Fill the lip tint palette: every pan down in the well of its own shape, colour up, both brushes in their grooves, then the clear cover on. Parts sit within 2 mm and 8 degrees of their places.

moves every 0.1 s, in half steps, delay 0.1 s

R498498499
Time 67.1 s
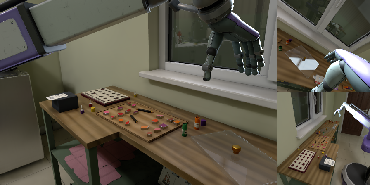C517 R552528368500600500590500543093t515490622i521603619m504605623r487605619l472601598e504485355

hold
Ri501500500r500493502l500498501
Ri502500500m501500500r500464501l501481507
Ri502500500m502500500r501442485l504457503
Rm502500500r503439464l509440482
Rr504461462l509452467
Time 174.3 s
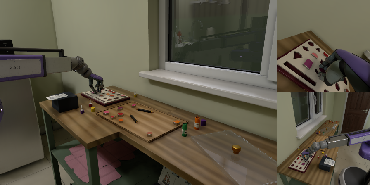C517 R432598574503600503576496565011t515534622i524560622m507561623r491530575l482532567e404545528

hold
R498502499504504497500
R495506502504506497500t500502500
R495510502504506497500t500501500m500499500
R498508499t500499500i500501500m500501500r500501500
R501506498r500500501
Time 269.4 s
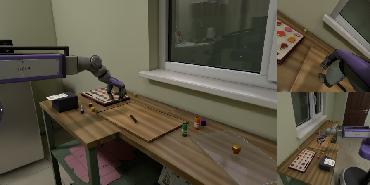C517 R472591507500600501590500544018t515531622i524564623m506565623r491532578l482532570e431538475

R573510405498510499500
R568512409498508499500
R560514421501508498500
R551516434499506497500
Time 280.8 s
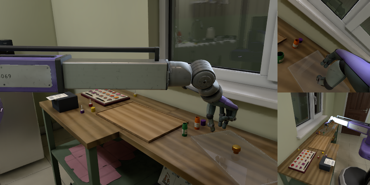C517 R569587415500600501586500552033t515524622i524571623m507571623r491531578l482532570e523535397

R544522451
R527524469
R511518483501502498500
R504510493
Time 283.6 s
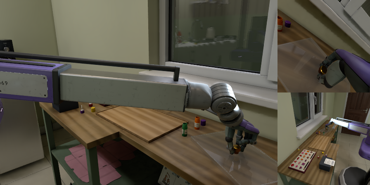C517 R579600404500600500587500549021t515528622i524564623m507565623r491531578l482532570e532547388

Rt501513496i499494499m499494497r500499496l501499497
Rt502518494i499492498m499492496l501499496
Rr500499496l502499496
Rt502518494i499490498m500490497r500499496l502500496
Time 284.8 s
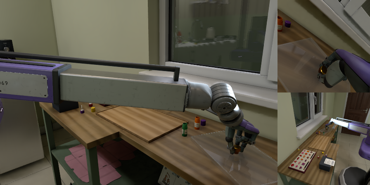C517 R579600404500600500587500549018t515530622i524562623m506563623r492528568l483531558e532547388

R497436501
R497420501t502517494m500491496r500500497
R496406503
R484416518500498500500
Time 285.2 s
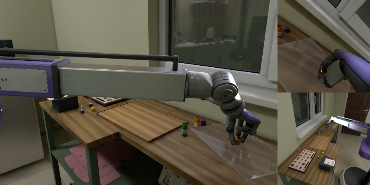C517 R579590404500600500587500549018t515530622i524562623m507563623r492528565l483531556e532538388

R462442546500496500500
R446468569500494500500
R438480576500494500500
R437486577500494500500
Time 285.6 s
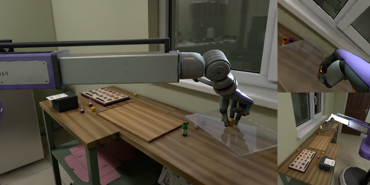C517 R573578411500600500586500551018t515529622i524562623m507563623r492528564l483532556e526528394

R437488577500494500500
R437490577500494500500
R436492579500494500500t503518493
R437492577501494503500
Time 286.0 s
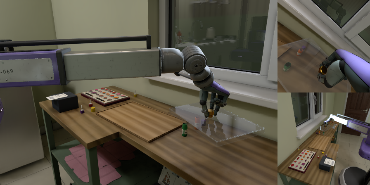C517 R561576426501600500584500554018t515529622i524562623m507563623r492528564l483532556e514526407

R437492577501494503500
R437492577500494500500
R437494577500494500500
R437494577502494501500
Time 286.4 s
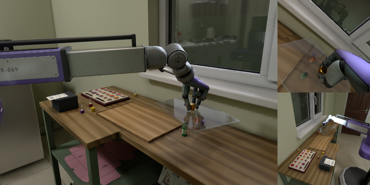C517 R549576442500600499582500557018t516529622i524562623m507563623r492528564l483532556e504526419

R437494577502494501500
R437494577500494500500
R437494577500494500500
R437496577502494501500
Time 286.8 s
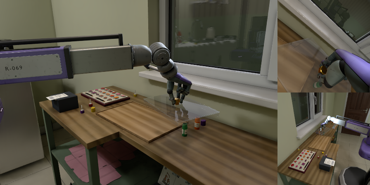C517 R537575457500600499580500560018t516529622i524562623m507563623r492528564l483532556e493525431

R437496577502494501500
R437496577502494501500
R437496577500494500500t501519493
R436498575500494500500
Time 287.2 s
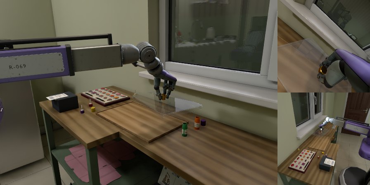C517 R525575472500600500577500563018t516529622i524562623m507563623r492528564l483532556e482525443

R435498577500494500500
R437498577502494501500
R437498577502492501500
R438498576
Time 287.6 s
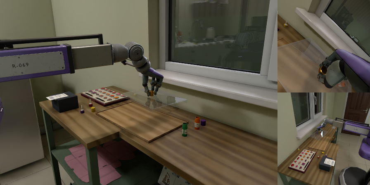C517 R513575488500600499575500566018t515529622i524562623m507563623r492528564l483532556e472525455

R438498576500494500500
R438498576502494501500
R437500577502492501500
R438500576502494501500
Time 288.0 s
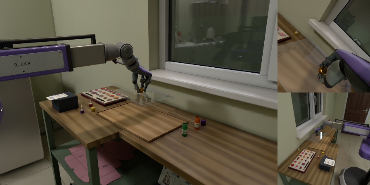C517 R501576503500600499572500569018t515530622i524562623m507563623r492528564l483532556e462526467

R438500576500494500500
R438500576500494500500
R438500576502494501500
R438502576502494501500
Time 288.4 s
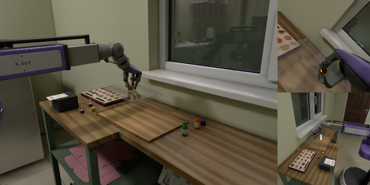C517 R488577518500600499569501572018t515530622i524562623m507563623r492528564l483532556e453526479

R436502575502494501500
R436502575500494500500
R438502576500494500500t503519493m499491496
R438504576502494501500
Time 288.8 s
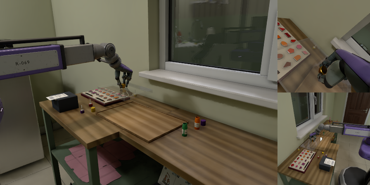C517 R476578533500600499566500575018t515530622i524562623m507563623r492528564l483532556e444527491

R438506576502494501500
R438506576502494501500
R438508576500494500500
R438508576502494501500
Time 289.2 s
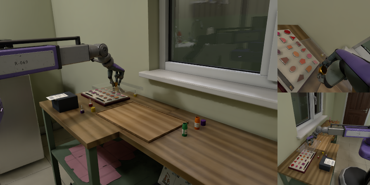C517 R464579549500600499563501578018t516529622i524562623m506563623r492528564l483532556e435529504

R438510576502494501500
R439512574503494499500
R439516574501494498500
R445522566500494500500
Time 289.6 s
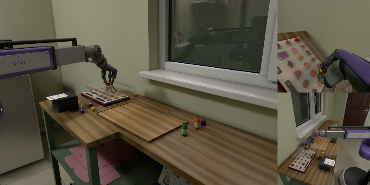C517 R452582564500600500560500580018t516529622i524562623m506563623r492528564l483532556e426531517

R456526554
R470528536502496501500
R484524518
R494518503
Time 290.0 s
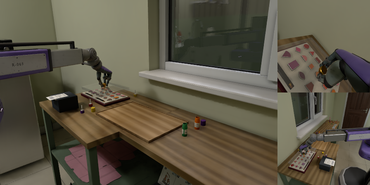C517 R443588575500600499558501582018t516529622i524562623m506563623r492528564l483532556e420536527

R499508497
hold
hold
hold
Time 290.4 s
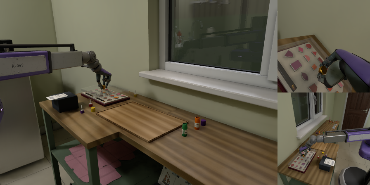C517 R442591576500600500557500582018t516529622i524562623m506563623r492528564l483532556e419539528

hold
hold
R500494496
hold
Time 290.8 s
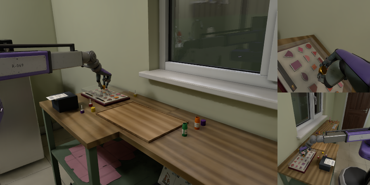C517 R442591576500600500557500582018t516529622i524562623m506563623r492528564l483532556e419538528

hold
R501496498
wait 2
R499496497
hold
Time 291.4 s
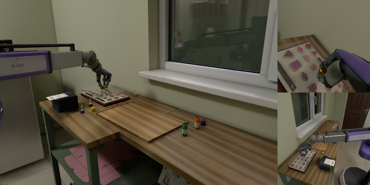C517 R443591576500600500557500582018t516529622i524562623m506563623r492528564l483532556e420538528

hold
R503500499500500504500
R507504499499500511500
R509508500498498512500
R509508500498498512500t501519494m499492497
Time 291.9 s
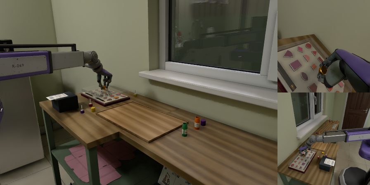C517 R443592576496600499557503582018t516529622i524562623m506563623r492528564l483532556e421539528

R507508499499498511500
R507508499
R504508497
R501506498
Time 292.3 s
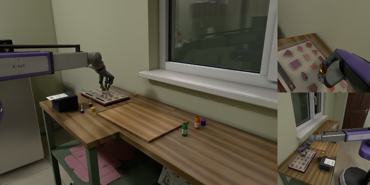C517 R445594576490599498556507583018t515530622i524562623m506563623r492528564l483532556e426540529

R495502497t502517494
R490498497
R487498495
R488498496m500493497
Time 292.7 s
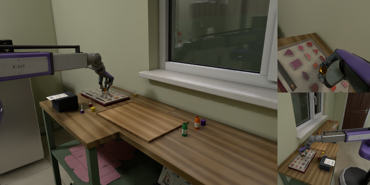C517 R444595576490599498556507583018t515530622i524562623m506563623r492528564l483532556e426541529

R492498498498500499500
R496500500
R496502498496500498500
R496504498497500496500
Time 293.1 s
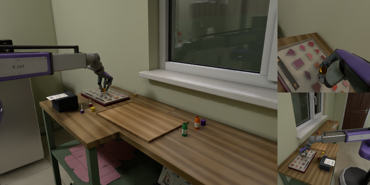C517 R442596576491600497556507583018t515529622i524562623m506563622r492528564l483532556e424541529

R497506496500502496500t502519493
R500504496503502495500t501515495i499494498m500494498
R500506496505502496500t500505499i500498500m500498500r500500499
R501506498503500495500t500499500i500501500m500501500r500500499
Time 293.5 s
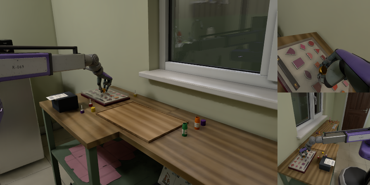C517 R442596576494600498557505582018t515529622i524562623m506562622r492528564l483532556e422542529

R501506498502500492500r499500500
R499506497503500490500i500501500m500502500r499500500
Rt500500499i500501500m500503501r500500499
Rt500498500i500504500m500505501r501500500l500500501
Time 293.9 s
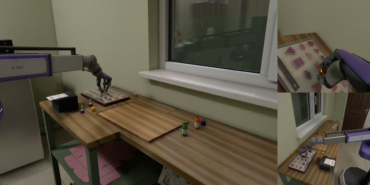C517 R442597576499600500557500582021t515527622i524563623m506563622r491528564l483532556e420544528

Rt500494500i500509500m500509501r500500503l500499504
Ri500510499m500510501r500501506l500499507
Rt500495500i500511499m501510502l500499508
R503504499t500499500i500509499m501509502r499502508l500501506
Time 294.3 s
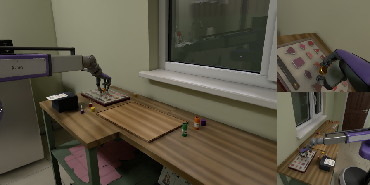C517 R442597576500600500557500582031t515523622i524569622m506568621r492529569l483530561e419544528

R503504499t500501500i500505500m501506502r499502508l500502509
Rt500502500i500499501m500503502
Ri500496501
R501502498t500505500i500493500m500499501
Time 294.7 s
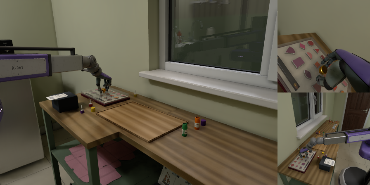C517 R442597576500600500557500582034t515523622i524575623m506568622r491531578l482532570e419544528

R500498496t500508500i500490500m500498501
R498496495t500504500i500489500m500498501
Rt500504500m500497501
Rt499498500m500496500
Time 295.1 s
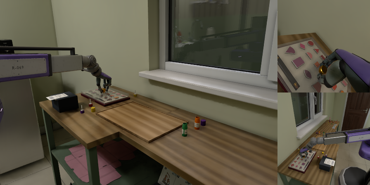C517 R442597575500600500557500582022t516529622i524565623m506566623r491531579l482532570e419544527

Rt499500500i500498500m501500500
Rt500507498i499495499m500498499r500500498l500500499
Rt501514496i499492499m500495498r500499496l501499497
Rt502518494i498490498m499492497l502499496
Rr500499496l502499496
Rt502518494i498489497m500492497r500499496l502499496
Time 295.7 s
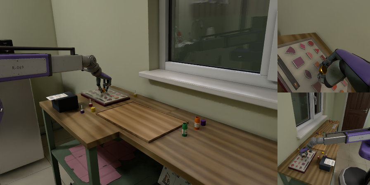C517 R442597575500600500557500582018t515530622i524563623m506564622r491531576l483531567e419544527

Rr500499496l501499496
R499494497r500499496l501499496
R499488497r500499496
R499480497r500499496l500500498
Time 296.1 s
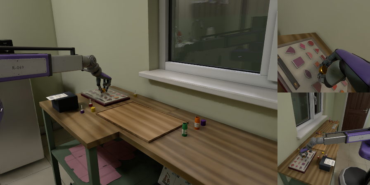C517 R442597575500600500557500582018t515530622i523562623m506563622r491529572l484530561e419544527

R501470498r500499496
R501470498
R499474497r500500496l500501499
R498484499
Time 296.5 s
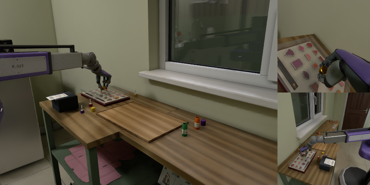C517 R442592575500600500557500582018t515530622i523562623m506563622r492528569l483530559e419540527

R498490499
Ri499491498r500500496l500501499
hold
hold
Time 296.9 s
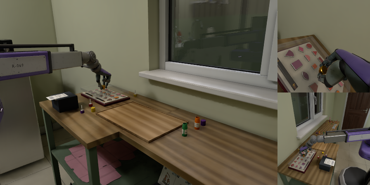C517 R442591575500600500557500582018t515530622i524563623m507563622r492528566l483531557e419539527

hold
hold
hold
R502500501496502500500
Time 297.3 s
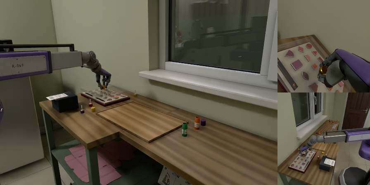C517 R442591575500600500557500582018t515530622i524562623m507563622r492528565l483531556e419539527

R503504506492504503500
R503508511488506505500
R503508511488506505500
R504508509491504504500
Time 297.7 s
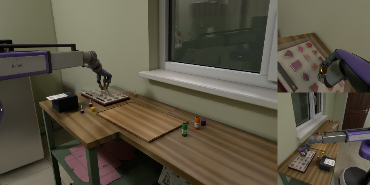C517 R443593577497600494559506580018t515530622i524562623m507563622r492528565l483531556e420539531

R504508505494502503500
R502508501
R499506497
R497502494
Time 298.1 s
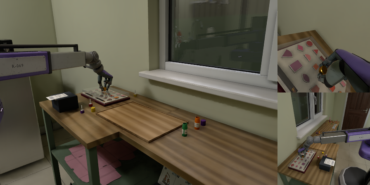C517 R443595578495599490560510579018t515530622i524562623m507563622r492528565l483531556e422540535

R497498489
R496496486
R496496486
R498498490
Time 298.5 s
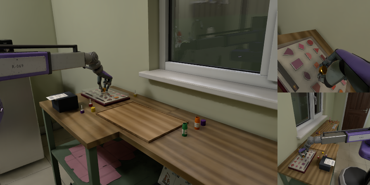C517 R443596576495599491560510579018t515530622i524562623m507563622r492528565l483531556e421540534

R500500496504500502500
R500502496
R498504495506500501500
R497504496505498498500
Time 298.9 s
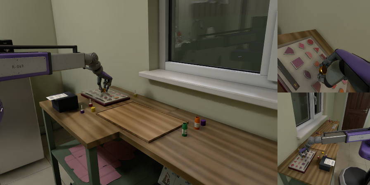C517 R443597575495600492560509579018t515530622i524562623m507563622r492528565l483531556e421541532

R496504498504498497500t502514495i499493498m499494498
R498502499504498497500t500505499i500497500m500498500r500500499
R498502499505498496500t500499500i500501500m500501500r500500499
R499502497507498495500r499500500
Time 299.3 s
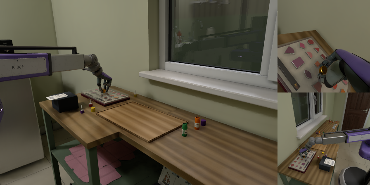C517 R442597576496600495559506580018t514529622i524563623m506563622r492528565l483531556e421543530

R498502499508500493500t500499500m500502500r499500500
Ri500501500m500502500r500500499
R498502499504500497500t500497500i500503500m501503500r500500499
R501502498t501494500i500507500m501506500r500500503l500500502
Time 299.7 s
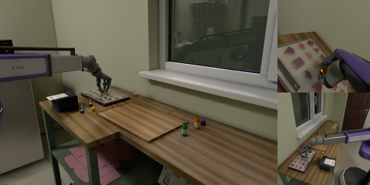C517 R442597576500600499559501581022t514528622i524564623m506566622r492528565l483531557e419544528

R501500498t502494500i500507500m500505501r500501506l500500508
Ri500504499l500499508
Rt502495500m499500500l500500506
Rt501496500r500501503l500500505
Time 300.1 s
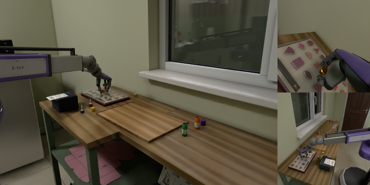C517 R442597576500600500559500581032t515524622i524571623m507570623r492529571l482531563e419544528

Rr500501503l500500504
Rt500499500i499502500m500501500r500502506l500502506
R499492497t500499501i499503501r500501503l500502504
R499476497t499497501i500505501m500505501r500501502l500501502
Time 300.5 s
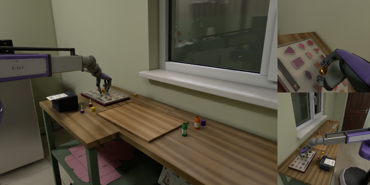C517 R442598576500600500559500581034t516522621i524572623m506570622r492531577l482531569e419544528

R499456497t499494500i500507500m500508500l500501502
R499440497t499494500i500506500m500508500
R497426492t500496500
R495410484
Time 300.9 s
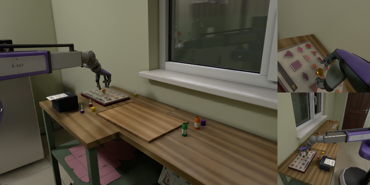C517 R442589576500600500559500581048t515516622i524579623m506578623r492532578l482532571e419539528

R487404468m500501500
R479408450
R469418434
R465434421
